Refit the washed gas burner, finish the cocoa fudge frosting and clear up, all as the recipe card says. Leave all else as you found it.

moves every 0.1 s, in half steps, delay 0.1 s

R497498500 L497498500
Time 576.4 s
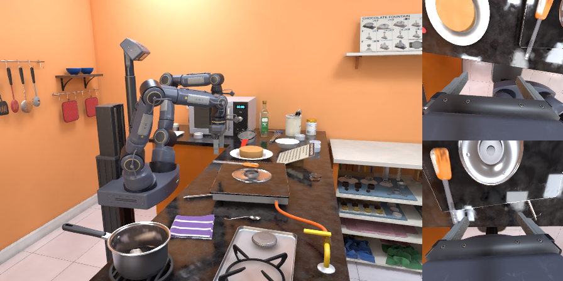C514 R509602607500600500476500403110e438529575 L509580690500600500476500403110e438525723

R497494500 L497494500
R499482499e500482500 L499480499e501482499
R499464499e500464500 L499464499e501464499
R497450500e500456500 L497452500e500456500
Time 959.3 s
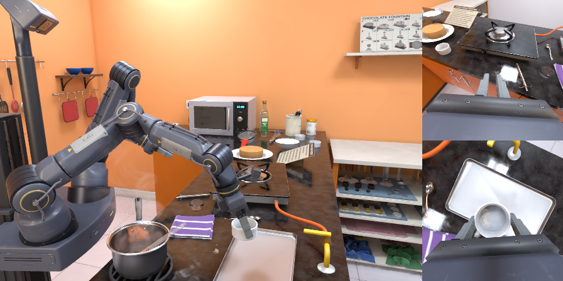C514 R522621454533594507521500402074e437542487 L453605601584554506503507400016e418510552

R498584496e522538496
R497562497e517530496
R497536497
hold
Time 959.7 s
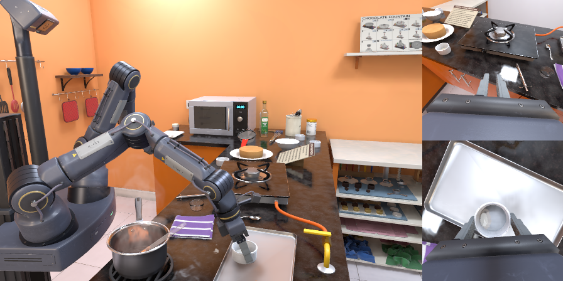C514 R523637453533594507520500402074e441550487 L453605601584554506503507400016e418511552

R497502500
hold
hold
hold
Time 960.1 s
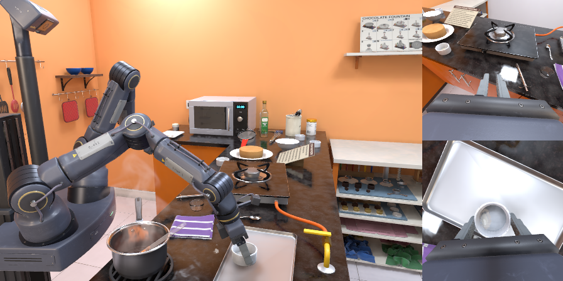C514 R522638453534594507520500402074e442551487 L453604601584554506503507400016e418511552

hold
hold
hold
hold
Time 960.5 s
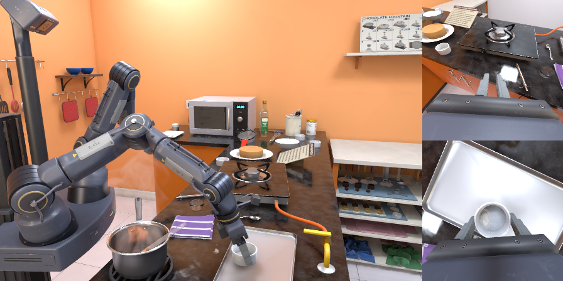C514 R522638453534594507520500402074e442551487 L453605601584554506503507400016e418511552

hold
hold
hold
hold
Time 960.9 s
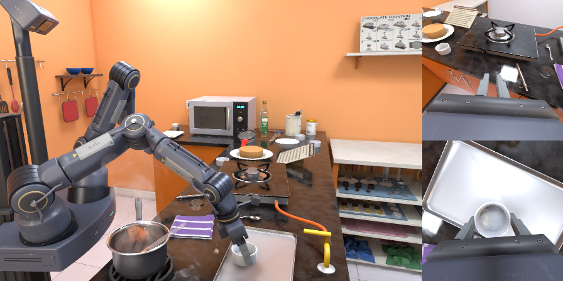C514 R522638453534594507520500402074e442551487 L453605601584554506503507400016e418511552

hold
hold
R497500500500500500512
hold
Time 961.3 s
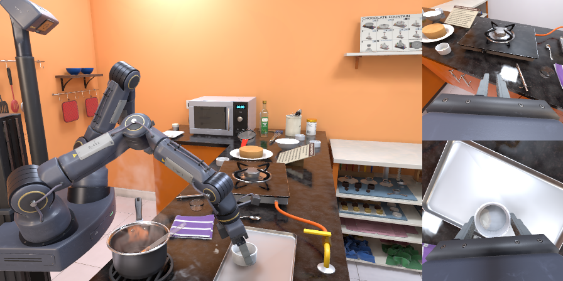C514 R522638453534594507520500402074e442551487 L453605601584554506503507400016e418511552

hold
hold
hold
R499498499
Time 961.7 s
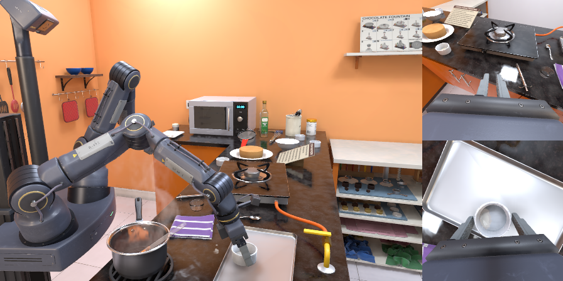C514 R522639454534594507520500402086e442551487 L453605601584554506503507400016e418511552

R499494499
R499480499
R496462499
R492442503
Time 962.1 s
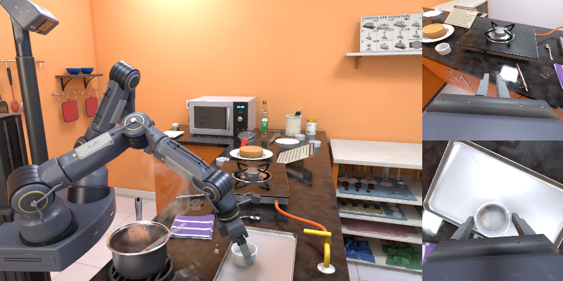C514 R522636453534594507520500402086e441550487 L453605601584554506503507400016e418511552

R485434513500494500500e476468511
R476444535500486500500e471468520
R469464558500478500500e466470529
R461482581500472500500e462472533
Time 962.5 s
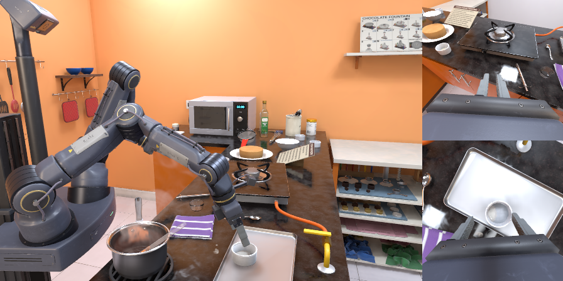C514 R519625459533594509527500404086e436543489 L453604601584554506503507400016e418511552

R457492596500468500500e459476536
R455496597500466500500e459480536
R455496597500464500500e459482533
R455496597500464500500e462484530
